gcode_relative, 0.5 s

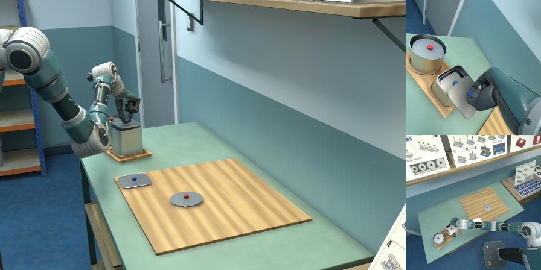R 562 -322 984, -1 0 -100, 82 -57 -1, 4, tips 15 33 124, 16 58 125, 7 45 63, -10 43 56, -22 42 51. Base. Camera -1221 -682 1510, 95 4 -32, 3 -100 -2

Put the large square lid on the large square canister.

G91 G1 X42.3 Y15.0 Z-6.1 A0.0 B0.2 C0.8 S0.0
M100 (thumb) -0.1 -1.7 0.5
M100 (index) -0.2 0.3 0.7
M100 (ring) 0.0 0.4 -0.9
